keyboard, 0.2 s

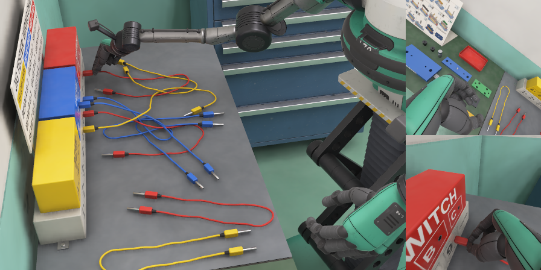R -352 888 1442, -55 83 -8, -15 0 99, 0, tips 13 40 124, 16 54 125, 6 44 69, -10 41 61, -21 40 55. L 157 620 582, -47 57 68, 57 -40 72, 25, tips 15 -26 124, 21 -67 126, 4 -67 125, -12 -68 122, -27 -69 109. Base. Camera 939, -2 62 78, 100 3 0

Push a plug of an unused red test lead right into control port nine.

R> d6 r6 z11 thumb 0 -12 1 index -1 12 1 middle 0 0 2 ring 0 -1 5 little 0 -1 3
